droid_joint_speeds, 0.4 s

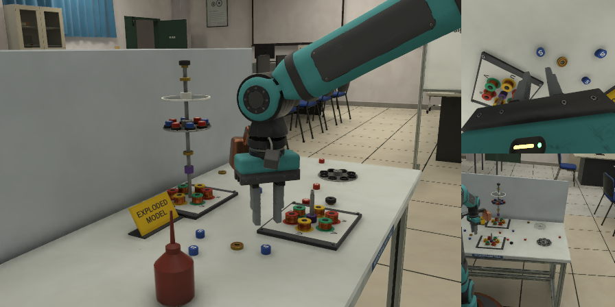R joints -5 -11 128 0 62 48, 500 35 57, 0 -1 -100, 69 73 -1, 30. Camera 152 695 358, 53 -82 -23, -84 -54 -2

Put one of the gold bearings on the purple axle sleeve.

[-0.10, 0.15, -0.08, 0.00, -0.08, -0.16, 0.73]
